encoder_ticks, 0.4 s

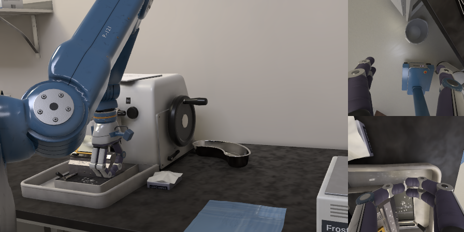R joints 149 34 108 137 43 62, 492 -364 59, 1 0 -100, -68 73 -1, 1, tips 0 -11 129, 12 7 130, -12 7 130. L joints 128 0 66 0 -61 90, 658 225 99, 0 0 -100, 0 -100 0, 126, tips 0 75 145, 12 -74 147, -12 -74 147. Torso joints 656. Camera -579 -203 416, 93 -30 -19, -32 -95 -6
3745,2432,3282,3603,2539,2755,1,0,-11,129,12,7,130,-12,7,130,3499,2048,2799,2048,1358,3072,126,0,75,145,12,-74,147,-12,-74,147,656

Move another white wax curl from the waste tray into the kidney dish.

3746,2437,3277,3601,2546,2752,0,0,-8,128,12,6,129,-12,5,129,3499,2048,2800,2048,1359,3072,126,0,75,145,12,-74,147,-12,-74,147,656
